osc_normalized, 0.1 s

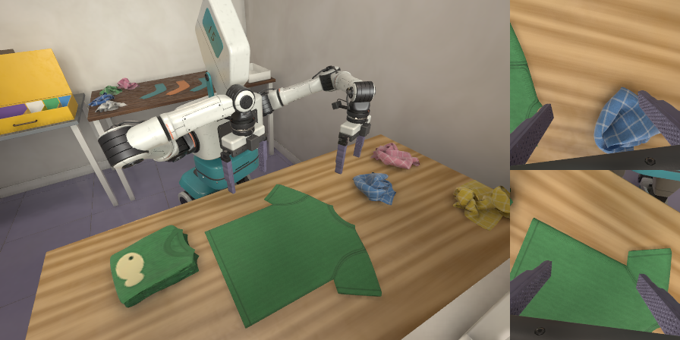R 340 -153 969, 0 0 -100, 0 100 0, 128. L 508 199 918, 0 0 -100, 0 100 0, 128. Base. Camera 810 -567 1450, -59 56 -59, 72 69 -6

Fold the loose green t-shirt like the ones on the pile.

[0.000, 0.000, 0.000, 0.000, 0.000, 0.000, -1.00, 0.000, 0.000, 0.000, 0.000, 0.000, 0.000, -1.00, 0.002, 0.000, -0.087]
